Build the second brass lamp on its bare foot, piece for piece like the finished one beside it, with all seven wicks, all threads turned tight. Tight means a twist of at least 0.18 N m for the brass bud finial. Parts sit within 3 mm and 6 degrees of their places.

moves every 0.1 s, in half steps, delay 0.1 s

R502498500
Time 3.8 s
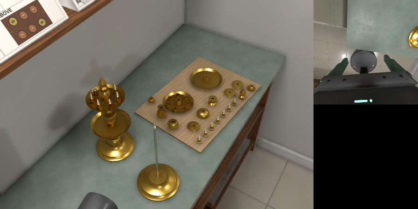C545 R461720333500600500534500594110e531624285

B499497500
B498490500
B495481500
B493472500
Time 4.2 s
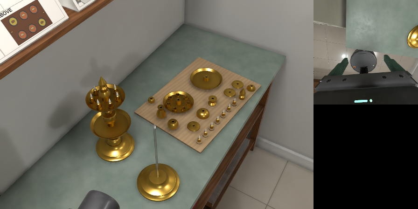C545 R462720335500600500534500594110e532624286

B491463500
R502500501 B489455500
B487449500
B486444500
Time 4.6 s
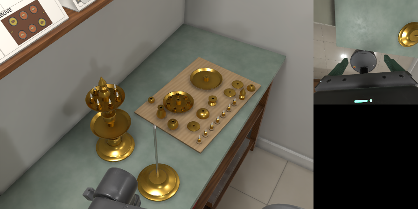C545 R471720347500600500534500594110e541624300

B485440500
B485437500
B484435500
B484435500
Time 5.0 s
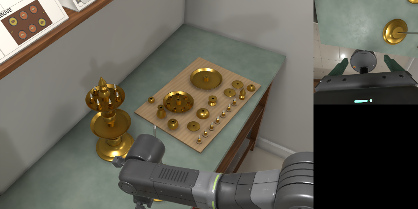C545 R488720373500600500534500594110e556624322

B484437500
B485440500
B486444500
B488450500
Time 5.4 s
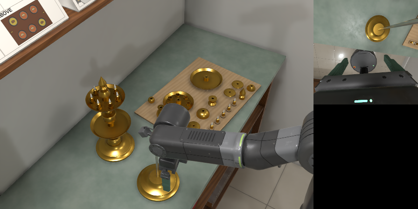C545 R504720397500600500534500594110e572624346

B489457500
B491464500
B493472500
B496481500
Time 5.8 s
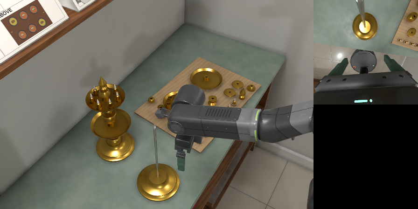C545 R514720412500600500534500594110e584624363

B498491500
hold
hold
hold
